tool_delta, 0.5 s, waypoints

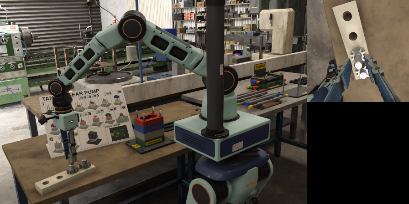R -354 510 1082, 0 100 1, -68 0 74, 33. Base. Camera 608, -1 27 96, 100 5 0

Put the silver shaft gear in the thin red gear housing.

R501500531500500500500 B500500500
